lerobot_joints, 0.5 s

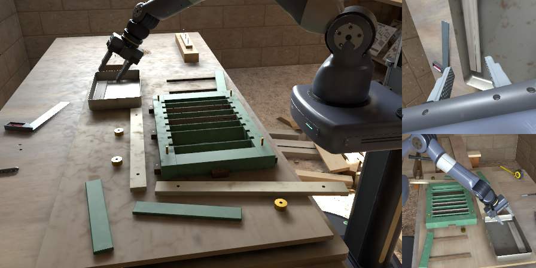R joints 34 67 49 35 38 22, 700 -343 126, 60 1 -80, -79 -18 -59, 56. Torso joints 519. Base. Camera 564 835 520, -13 -87 -48, -99 15 0
{"j1.pos": 34.4, "j2.pos": 67.4, "j3.pos": 49.1, "j4.pos": 34.9, "j5.pos": 37.6, "j6.pos": 21.9, "grip.pos": 51, "t1.pos": 518.9, "forward.pos": 0.0, "left.pos": 0.0, "turn_left.pos": 0.0}

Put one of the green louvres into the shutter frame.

{"j1.pos": 25.3, "j2.pos": 55.3, "j3.pos": 71.7, "j4.pos": 28.3, "j5.pos": 28.2, "j6.pos": 20.9, "grip.pos": 51, "t1.pos": 518.9, "forward.pos": 0.0, "left.pos": 0.0, "turn_left.pos": 0.0}
